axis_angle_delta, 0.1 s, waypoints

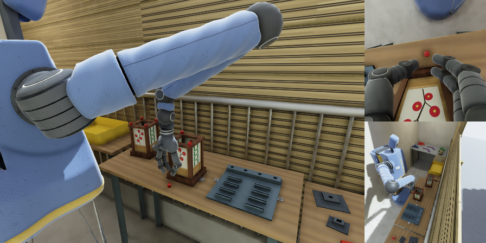R 482 -114 86, -1 0 -100, 0 100 0, 26, tips 0 -25 176, 15 24 178, -15 23 178. Base. Camera -55 -762 595, 66 68 -31, 70 -71 -4

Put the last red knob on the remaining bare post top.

position: -0.3 0.1 -3.1; rotation: 0.62 -0.78 0.08 0.3; gripper: 2.6; thumb: 0.0 0.0 0.0; index: 0.0 0.0 0.0; middle: 0.0 0.0 0.0
base: 0.0 0.0 0.1
